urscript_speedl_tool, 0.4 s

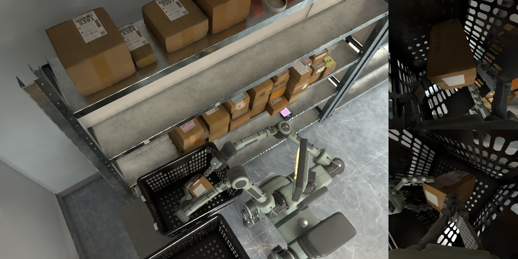R 8 1631 570, -48 84 -23, 60 51 61, 0. L -52 1679 482, 26 69 67, -60 -43 68, 100. Camera 2669, -3 89 46, 100 4 0

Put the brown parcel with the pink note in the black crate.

speedl(in_tool([0.000, 0.000, 0.000, 0.00, 0.00, 0.00]), a=5) # right
rq_move(255) # right
speedl(in_tool([0.005, -0.003, 0.006, 0.00, 0.00, 0.00]), a=5) # left
rq_move(51) # left
